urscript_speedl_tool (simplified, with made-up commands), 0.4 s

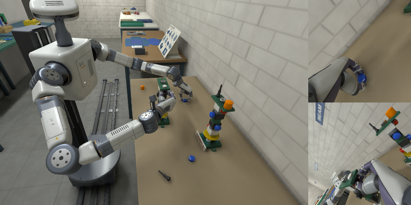R 65 430 684, -14 -1 99, 99 1 14, 5, tips 15 37 123, 23 58 125, 6 56 123, -10 41 62, -21 40 56. L 242 654 946, 0 100 0, -99 0 11, 22, tips 15 -27 124, 23 -64 125, 6 -63 125, -10 -41 57, -21 -41 51. Base. Camera 669, 1 59 81, 100 -3 0

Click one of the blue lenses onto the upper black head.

right: speedl(in_tool([-0.001, 0.003, -0.025, -0.02, 0.00, 0.00]), a=5)
right: rq_move(146)
right: set_thumb([0.000, -0.031, 0.003])
right: set_index([0.001, 0.030, 0.001])
right: set_middle([0.001, 0.032, 0.002])
right: set_ring([0.001, -0.001, 0.008])
right: set_little([-0.001, 0.000, 0.003])
left: speedl(in_tool([0.000, 0.000, 0.000, 0.00, 0.00, 0.00]), a=5)
left: rq_move(236)
left: set_thumb([0.000, 0.000, 0.000])
left: set_index([0.000, 0.000, 0.000])
left: set_middle([0.000, 0.000, 0.000])
left: set_ring([-0.001, -0.003, -0.002])
left: set_little([0.000, 0.000, 0.000])
set_base([0.000, 0.001, 0.003])
